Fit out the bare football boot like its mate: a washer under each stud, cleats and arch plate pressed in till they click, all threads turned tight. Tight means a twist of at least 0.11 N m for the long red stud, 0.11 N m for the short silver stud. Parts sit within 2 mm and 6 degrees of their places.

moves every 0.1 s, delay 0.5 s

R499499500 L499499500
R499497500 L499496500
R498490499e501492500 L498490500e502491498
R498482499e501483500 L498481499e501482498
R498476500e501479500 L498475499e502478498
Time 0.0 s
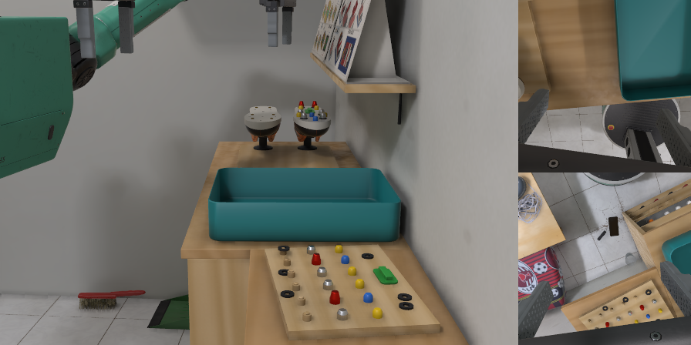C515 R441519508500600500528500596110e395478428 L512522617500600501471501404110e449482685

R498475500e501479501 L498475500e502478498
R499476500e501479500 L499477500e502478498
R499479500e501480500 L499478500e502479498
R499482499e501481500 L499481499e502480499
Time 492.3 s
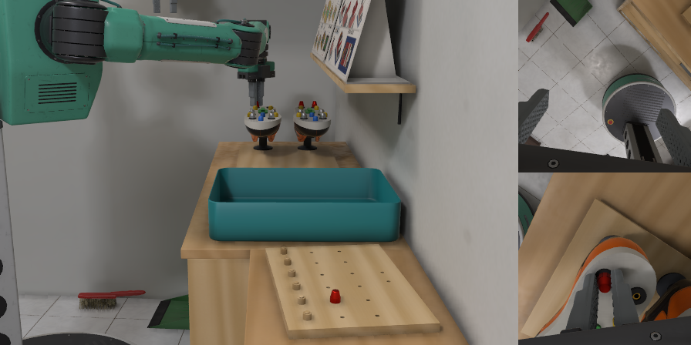C515 R497572734499600500586500550014e488522640 L426504773499600500555501416110e333464768

R499499498500554500500
R499499498500553500500
R499499499500553500500
R499499499500552500500
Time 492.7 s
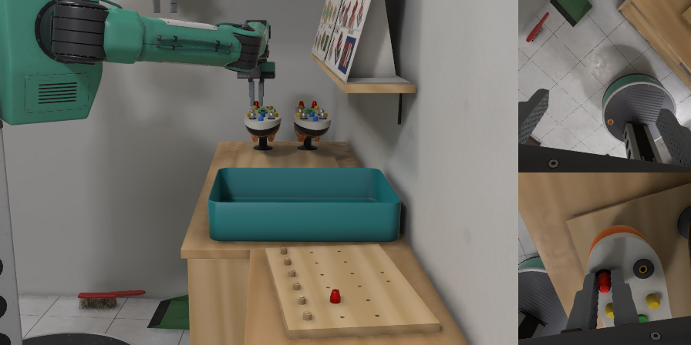C515 R497572734500600501596501471014e487525640 L426504773499600500555501416110e333464768

R499499499500548500500
R499499498500541500500
R499499498500530500500
R499499498500521500500
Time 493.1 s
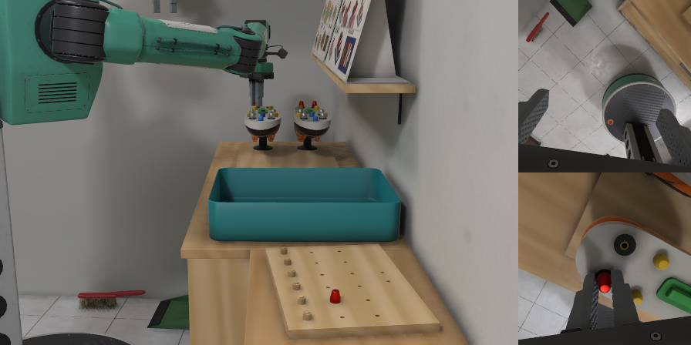C515 R497572734500600501553500415014e487526640 L426504773499600500555501416110e333464768

R499499498500518500500
R499499498500517500500
R499499498500517500500
R499499499500516500500
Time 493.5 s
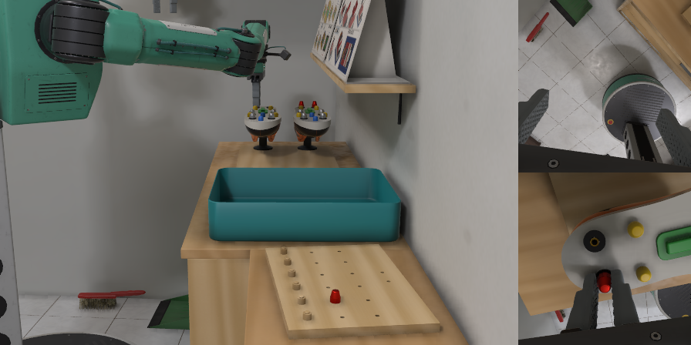C515 R497572734500600500488500401014e487527640 L426504773499600500555501416110e333464768

R499499498500498500500
hold
hold
hold
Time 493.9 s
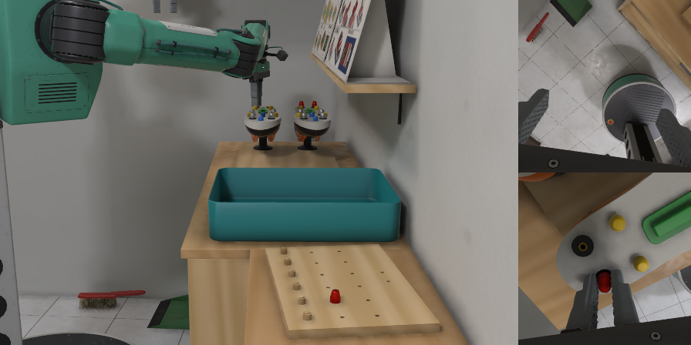C515 R497572733500600500458500409014e486527641 L426504773499600500555501416110e333464768

hold
R499499498500507500500
R499499498500514500500
R499499498501517500500
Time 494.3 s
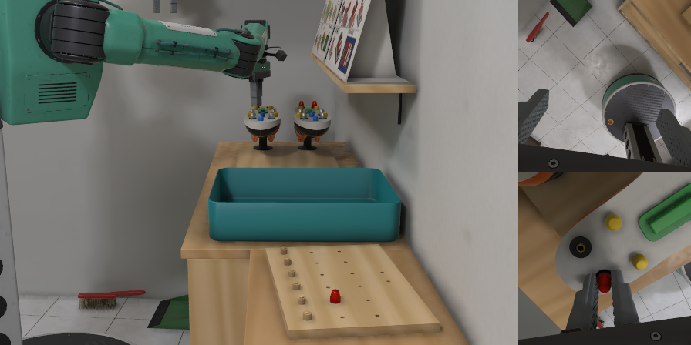C515 R497572733500600500459500409014e486527641 L426504773499600500555501416110e333464768

R500499498501516500500
R500499498500510500500
hold
hold
R500499498500501500510
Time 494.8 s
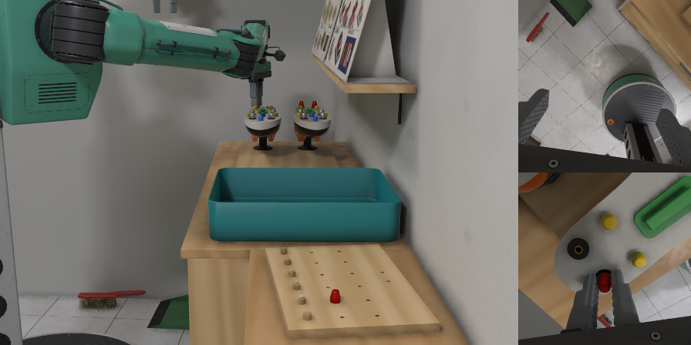C515 R497572733501600500447500415015e486528641 L426504773499600500555501416110e333464768

R500499498500501500508
hold
hold
hold
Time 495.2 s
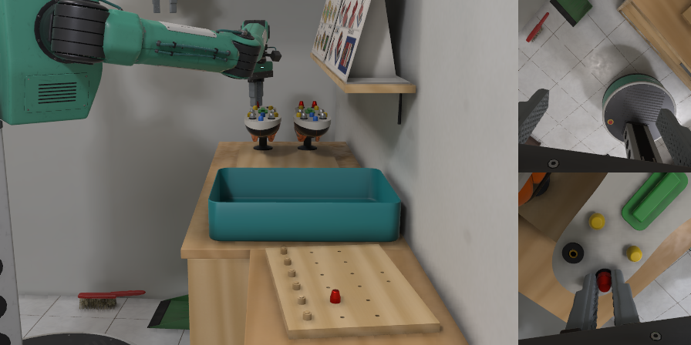C515 R497572734501600500437500422015e486528641 L426504773499600500555501416110e333464768

hold
R499485498
R500471495
R500468479500498500500
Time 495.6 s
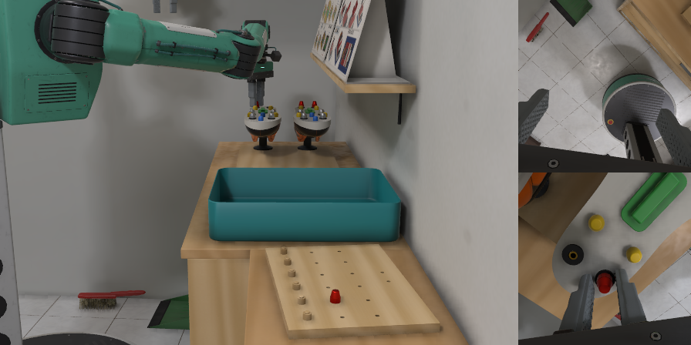C515 R497572733501600500437500423023e486528641 L426504773499600500555501416110e333464768

R500473461500496500500
R501482446501496501500e533496451
R501492437500495501500e534490441
R500498434500494501500e529494440
R499501434500494501500e524493437
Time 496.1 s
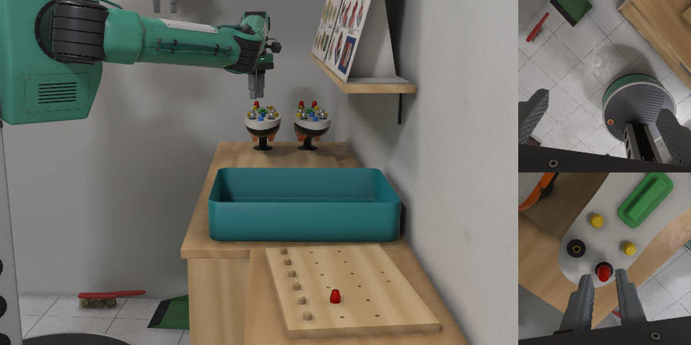C515 R497563730501600500438500422023e489524638 L425504773499600500555500416110e333464768

R500503434499494501500e519492436
R500502434499495501500
R500503433499495501500
R500502434500494500500
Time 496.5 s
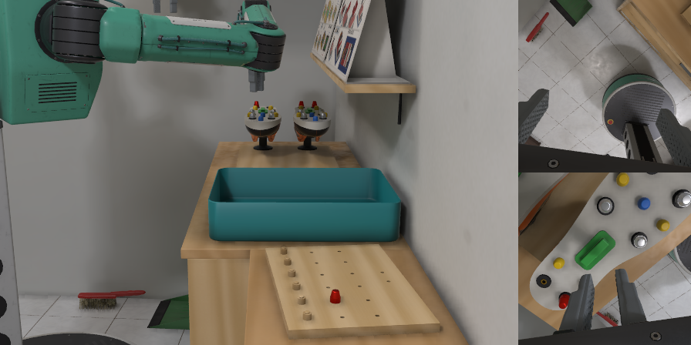C515 R498558705501600501444501417023e504522612 L426504772499600500555501416110e333464768

R500503434500494500500
R500503433499494501500
R500502433499494501500
R500502434499494500500
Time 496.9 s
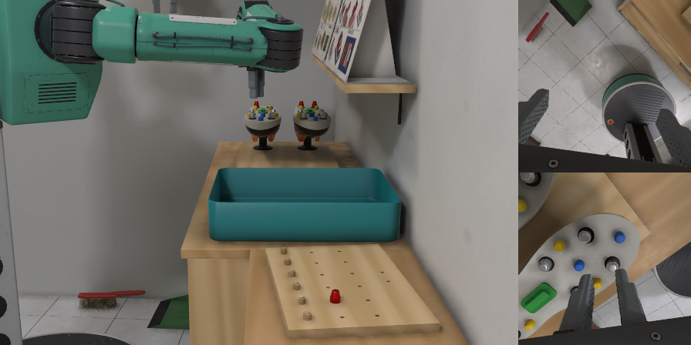C515 R498559676501600501451501413023e510520584 L426504773499600500555500416110e333464768

R500503434500494500500
R500503434500494501500
R500502434499494501500
R500502435499495500500
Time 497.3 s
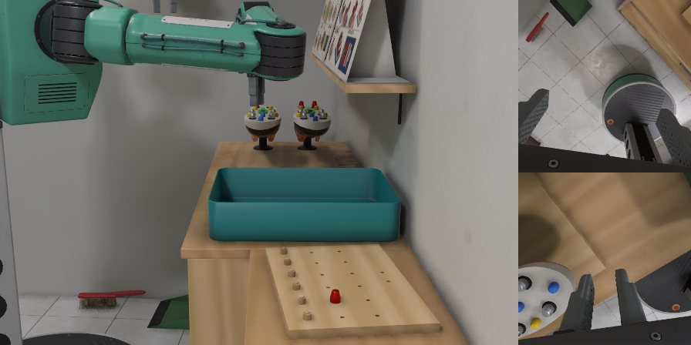C515 R499560647501600501459501409023e508521555 L426504772499600500555501416110e333464768

R499502435499495500500
R499502435499494500500
R500502435500494500500
R500502436500495500500
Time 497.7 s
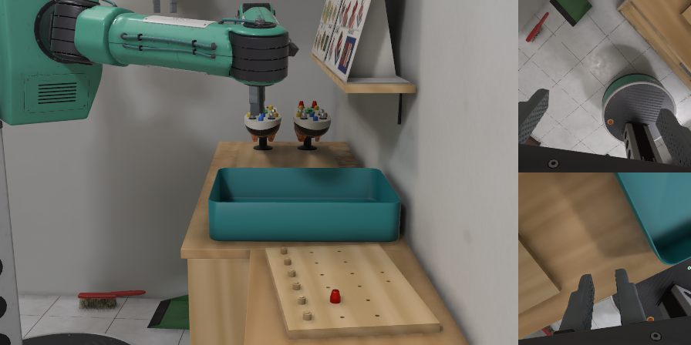C515 R499562618500600501467501405023e496520525 L426504772499600500555501416110e333464768

R500501436499495500500
R500501436499494500500
R500502436500494500500e442485474
R500503436500494500500
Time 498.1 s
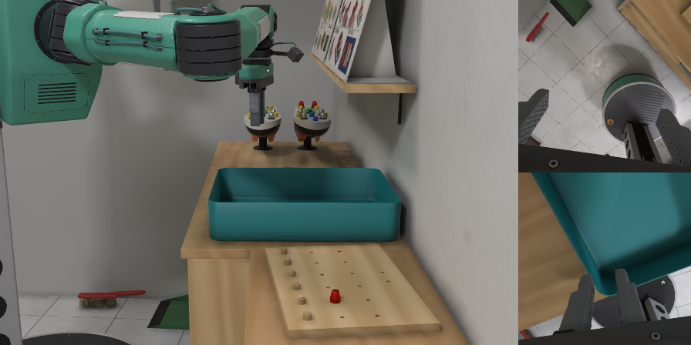C515 R500563590500600501476501403023e474514499 L426504772499600500555501416110e333464768

R502504436499494500500
R504505436499495500500
R507507438499495500500e466493494
R508509438499494500500e473497496
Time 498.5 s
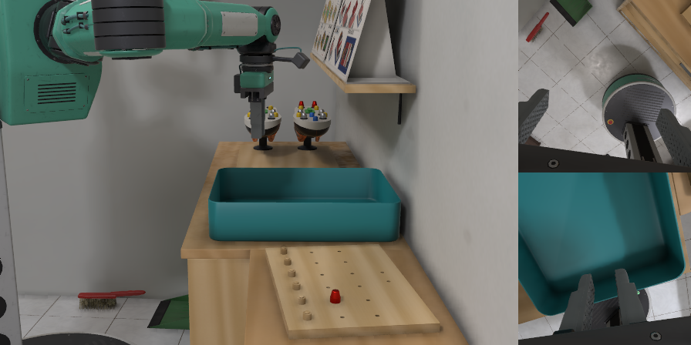C515 R500564561500600501484501401023e447505484 L426504772499600500555501416110e333464768

R511510438500494500500e482499498
R514512439500494500500e491499499
R518516442499494499500e500501500
R521519444499494499500e510503501
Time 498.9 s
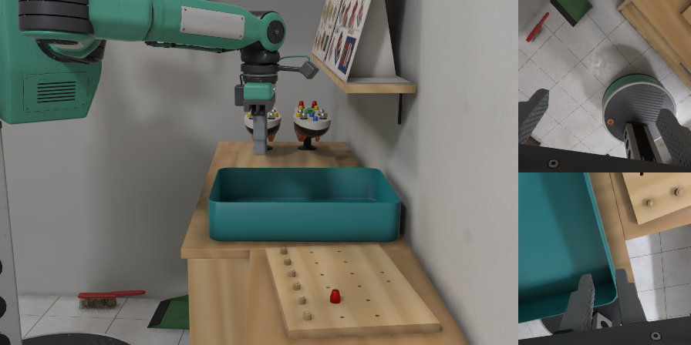C515 R502567533500600501492501400023e427500479 L426504772499600500555501416110e333464768

R524521446499494500500e516508501
R527522448499494500500e523511502
R528524449500494500500
R528525451500494499500
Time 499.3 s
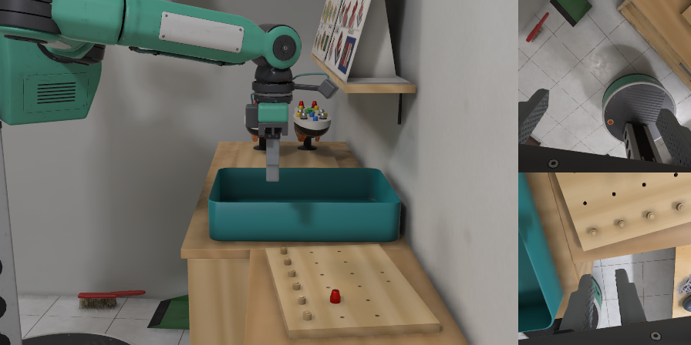C515 R509573506500600502501502400023e422500478 L426504772499600500555501416110e334464768

R524527459499495499500
R518528469499495500500
R510526483499495500500
R504521496499497499500e512507504
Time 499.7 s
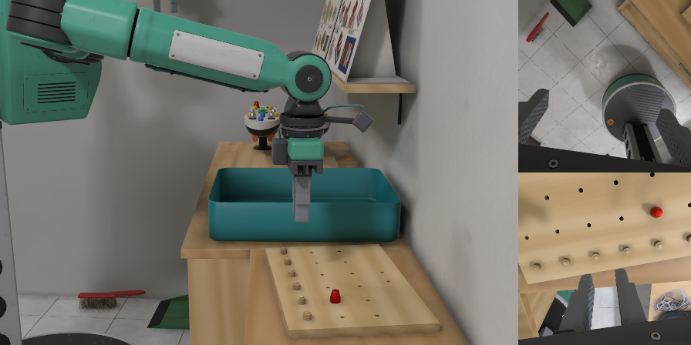C515 R521584482499600502510502401023e431504479 L426504772499600500555501416110e333464768

R501511501e504507501
Re501504500
hold
hold
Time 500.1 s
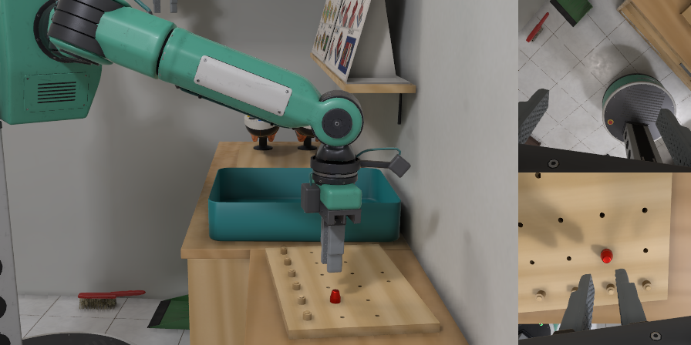C515 R529596467499600502517502402023e443508482 L426504772499600500555501416110e333464768

R499499501
hold
R499499501
R499499503
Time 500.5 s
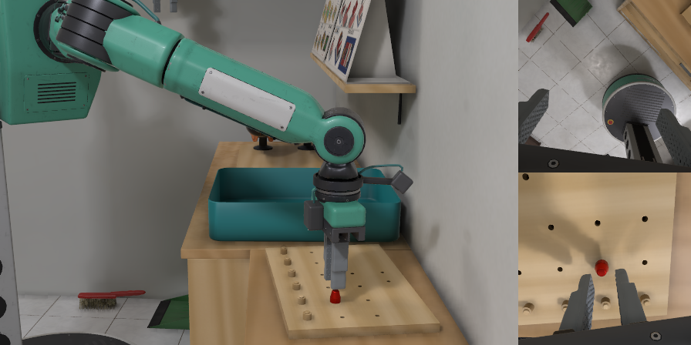C515 R530599468500600502518501402023e444509482 L426504772499600500555501416110e333464768

hold
hold
R499504500
R500510500
R500514500
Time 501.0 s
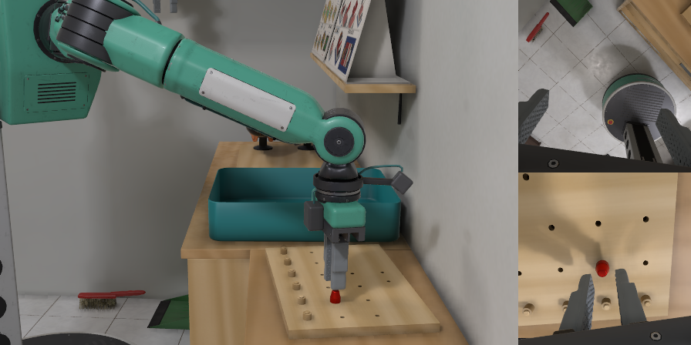C515 R530600468500600501518501402023e444509482 L426504772499600500555501416110e333464768

R500514501
R499508501
hold
R498498500
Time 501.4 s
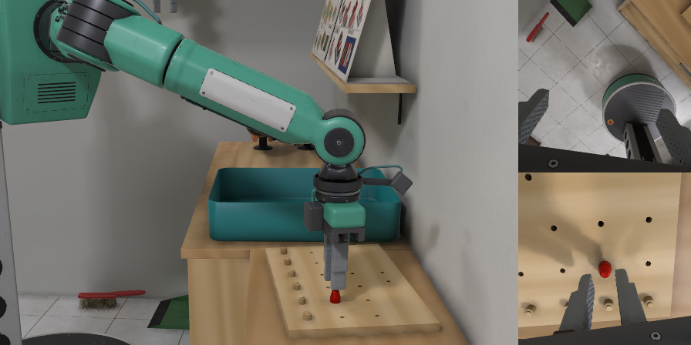C515 R530601468500600501518501402023e445510483 L426504772499600500555501416110e333464768

hold
hold
hold
R499499500500499500477
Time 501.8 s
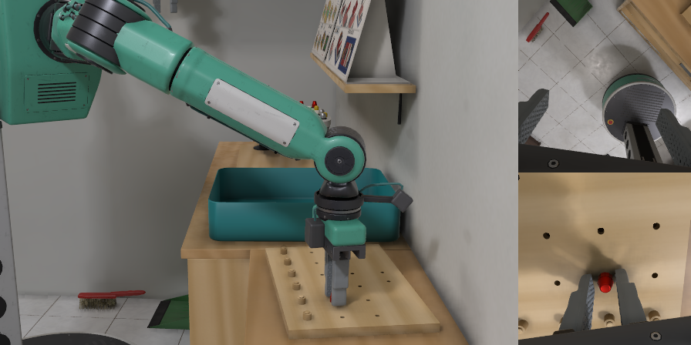C515 R530606469500600501518501402023e447510484 L426504772499600500555501416110e333464768

hold
hold
hold
hold
hold
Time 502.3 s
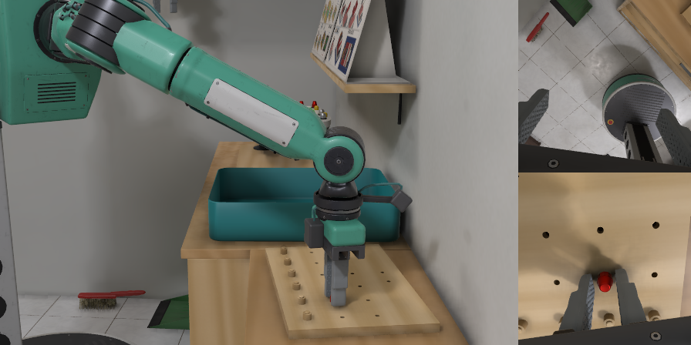C515 R530606468500600501518501402023e447510483 L426504772499600500555501416110e333464768

R499497501
R499494501
R499493500
R499492500
R499491500
R498491500
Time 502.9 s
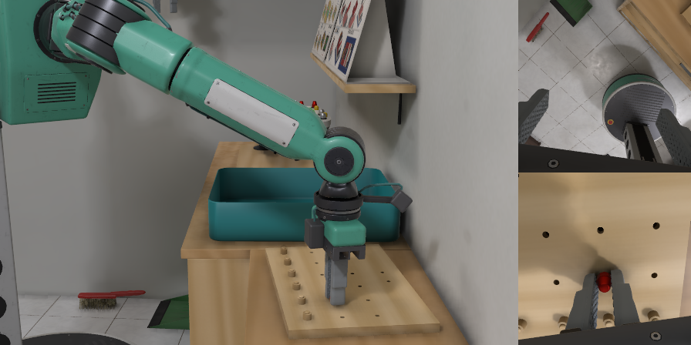C515 R530606469500600501519501402015e447510483 L426504772499600500555501416110e333464768

hold
hold
hold
R500485501
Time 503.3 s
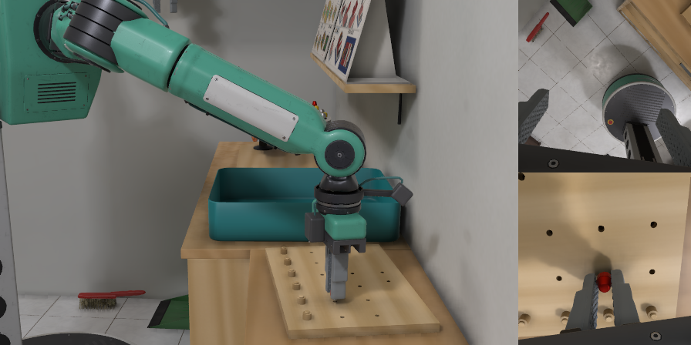C515 R530603468500600501519501402015e446509483 L426504772499600500555501416110e333464768

R498470503
R491462513500494500500
R485460526500487500500e475492493
R480462539500483500500e471493493
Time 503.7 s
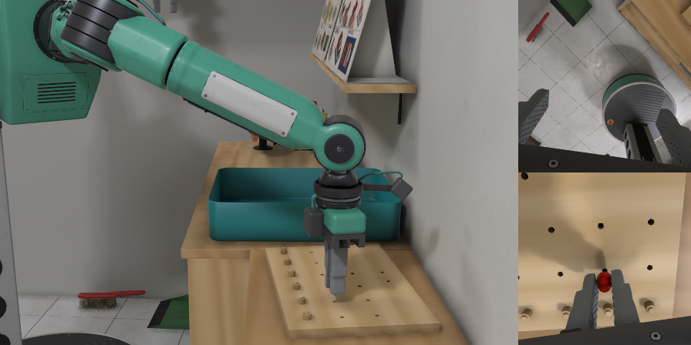C515 R530602468500600501519501402015e445509483 L426504772499600500555501416110e333464768

R475467547501480500500e472493494
R473471552501479500500e476492496
R473475554501479501500e480495497
R475478556501479501500e486497498
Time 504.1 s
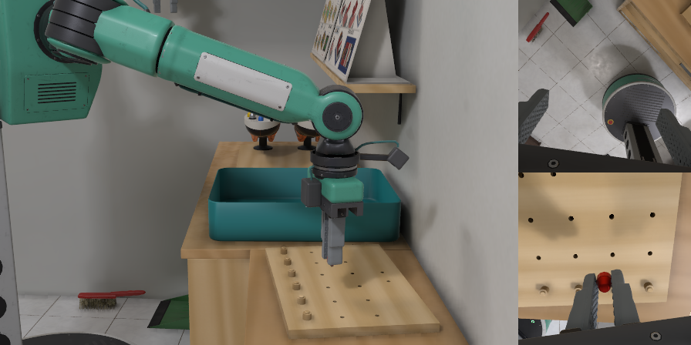C515 R527587474500600501529501404015e437506480 L426504772499600500555501416110e333464768

R478480558501478500500e492498499
R481483560501478500500e503500501
R484485562501479501500e511502501
R488488563501479501500e522504503
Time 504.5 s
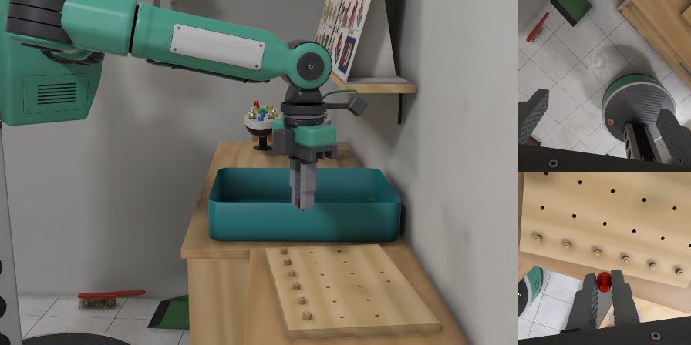C515 R517576493500600501553500415015e427503478 L426504772499600500555501416110e334464768

R491490564501478500500e530506505
R493492565501478500500e537509507
R495494565501479500500e546510512
R497496565500479501500e553510516
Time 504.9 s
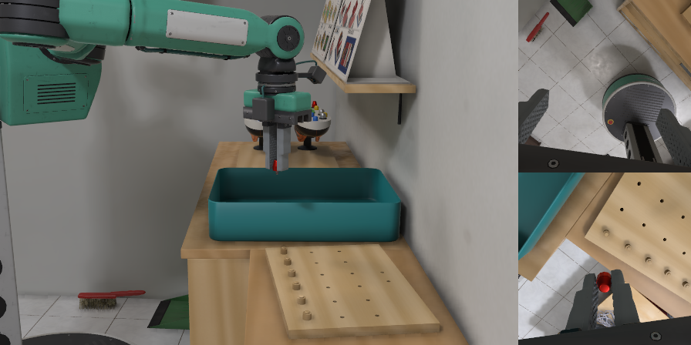C515 R507566522500600501580500441015e425502478 L426504772499600500555501416110e334464768

R499497564500479501500e558512522
R501497564501479500500
R501497564501479500500
R500498564501479500500
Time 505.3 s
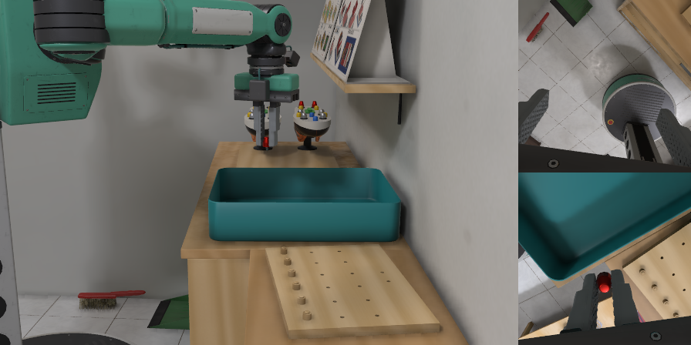C515 R504563550500600501595500470015e440506481 L426504772499600500555501416110e334464768

R500498564501479500500
R501497564500479499500e554512550
R501497563500479499500
R500497563501479500500
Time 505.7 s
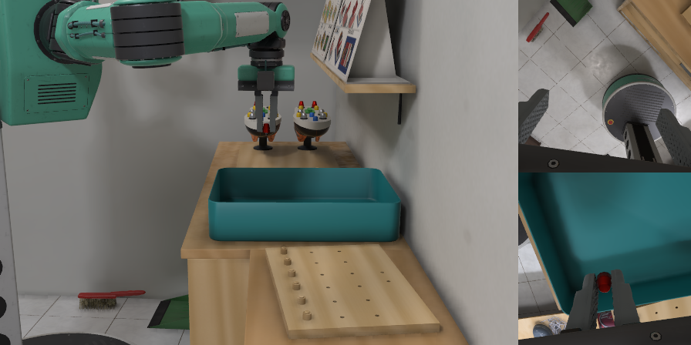C515 R504562579499600500600501503015e466512493 L426504772499600500555501416110e333464768

R500498563501479500500
R501498564500479499500
R501498563500479499500
R500498563501479500500
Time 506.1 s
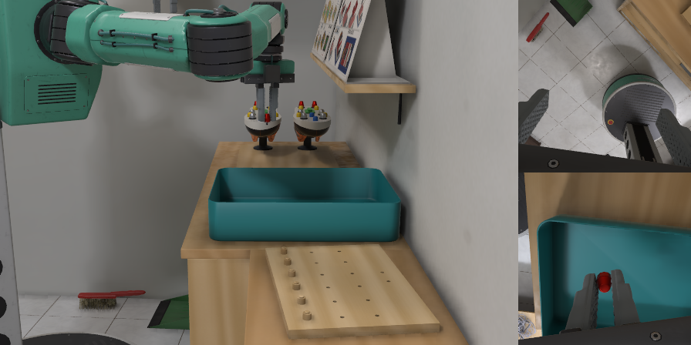C515 R505561607500600500594500535015e490517516 L426504772499600500555501416110e333464768

R501497563501479500500e516500563
R501497563501479499500e512497564
R501498562501479499500
R502498562500478500500
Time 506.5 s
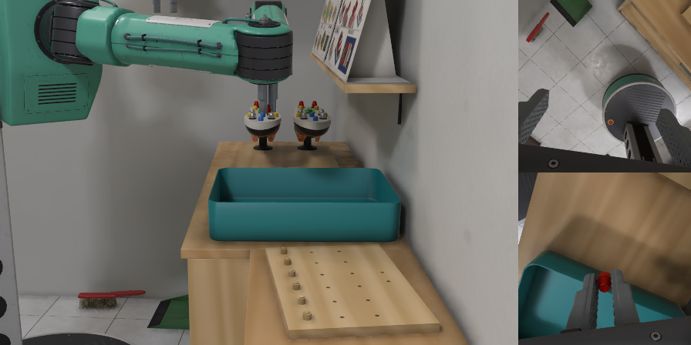C515 R505560633500600500580500560015e502520537 L426504772499600500555501416110e333464768

R502496563501479499500
R502498562501479499500
R502498562501479499500
R502497563501479499500
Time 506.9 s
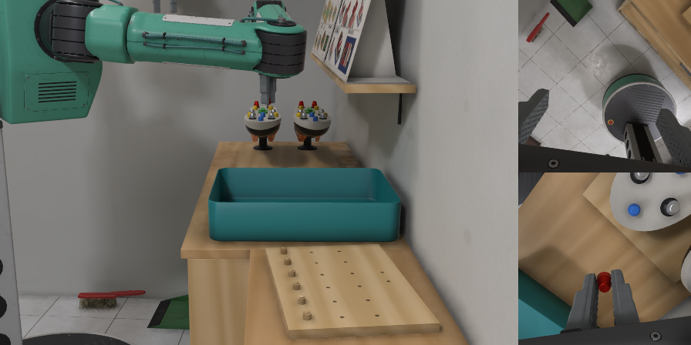C515 R506559665499600500553500585015e510521572 L426504772499600500555501416110e333464768

R502497562501479499500
R503498561501479500500
R503499560501479500500
R503505553501479499500
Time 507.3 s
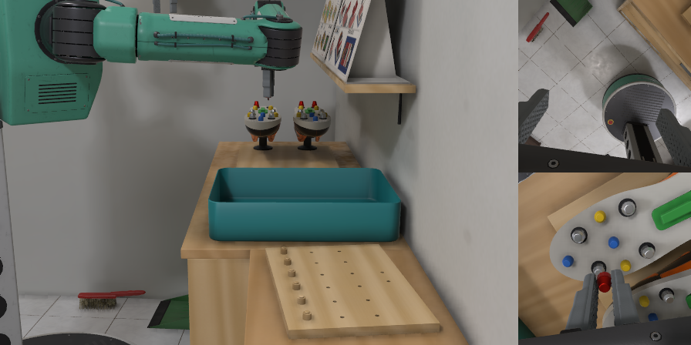C515 R506558693499600500522501598015e508518601 L426504773499600500555501416110e333464768

R503511542501480499500
R503516523501484499500
R502518506501490499500
R503512497501495499500
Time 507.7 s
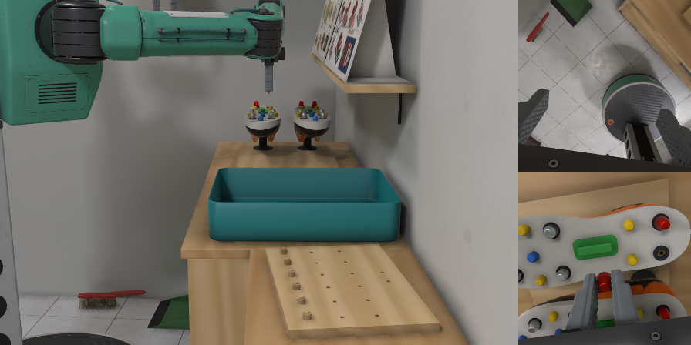C515 R506558718499600499493500600015e500515622 L426504773499600500555501416110e333464768

hold
hold
R499499499
R499500499
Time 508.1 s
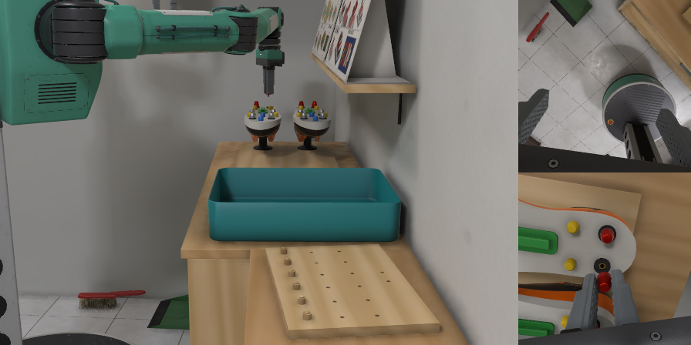C515 R507565734500600500466500594015e486515643 L425504773499600500555500416110e333464768

R500505498
R500510497
R500510498
R500507498
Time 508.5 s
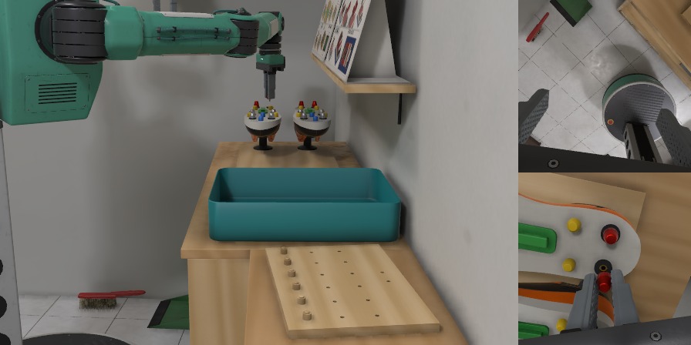C515 R507566734500600500464500593015e486516642 L426504773499600500555501416110e333464768

R499505498
R499504498
hold
hold
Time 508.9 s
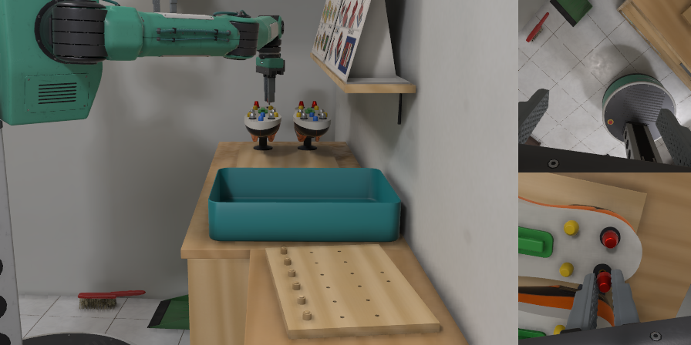C515 R507570734500600500464500593015e486518642 L426504773499600500555501416110e333464768

R500502497
R500501496
R500500496
hold
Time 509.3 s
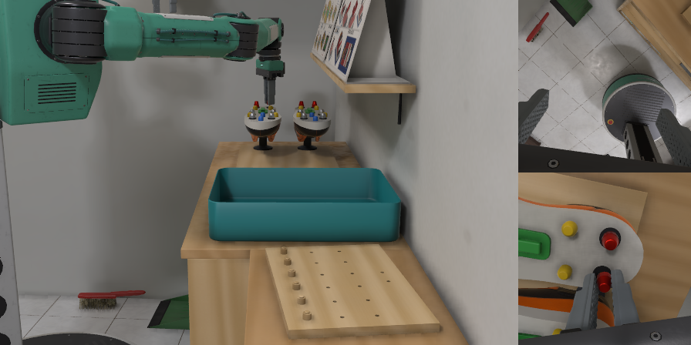C515 R507570734501600501464500593015e486518642 L425504772499600500555501416110e333464768

R499502497
R499503498
hold
hold
hold
